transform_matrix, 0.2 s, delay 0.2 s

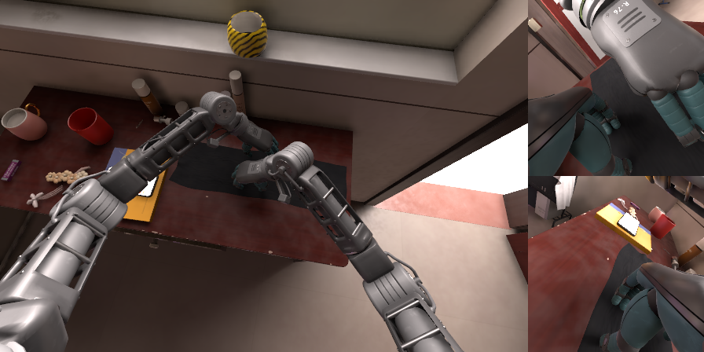R 431 86 780, 0 -1 -100, 3 100 -1, 46, tips 15 17 124, 21 77 125, 4 77 125, -12 78 122. L 537 80 781, 0 0 -100, 4 100 0, 46, tips 15 -16 124, 21 -77 125, 4 -77 126, -12 -78 122. Camera 215 9 1450, 36 6 -93, 17 -99 0
right matrix: -0.999 0.033 0.000 0.431 0.033 0.999 -0.005 0.086 0.000 -0.005 -1.000 0.780; gripper: 0.046; thumb: 0.015 0.017 0.124; index: 0.021 0.077 0.125; middle: 0.004 0.077 0.125; ring: -0.012 0.078 0.122
left matrix: -0.999 0.043 -0.001 0.537 0.043 0.999 -0.002 0.080 0.001 -0.002 -1.000 0.781; gripper: 0.046; thumb: 0.015 -0.016 0.124; index: 0.021 -0.077 0.125; middle: 0.004 -0.077 0.126; ring: -0.012 -0.078 0.122

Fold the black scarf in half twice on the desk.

right matrix: -0.999 0.033 -0.001 0.431 0.033 0.999 -0.005 0.086 0.001 -0.005 -1.000 0.770; gripper: 0.045; middle: 0.004 0.078 0.125
left matrix: -0.999 0.043 -0.002 0.536 0.043 0.999 -0.002 0.079 0.002 -0.002 -1.000 0.770; middle: 0.004 -0.077 0.125
